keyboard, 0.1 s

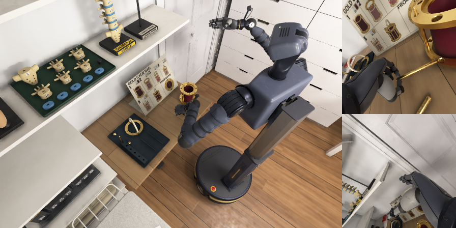R 299 685 1179, -85 4 -52, -51 9 85, 96, tips 15 -12 123, 21 106 124, 4 106 125, -13 107 122, -28 104 102. L 77 1211 847, 0 100 0, 90 0 -43, 0, tips 17 -35 106, 19 -55 108, 6 -45 64, -10 -42 57, -22 -41 52. Base. Camera 2058, 0 82 57, 100 0 0

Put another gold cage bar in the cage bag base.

L> r12
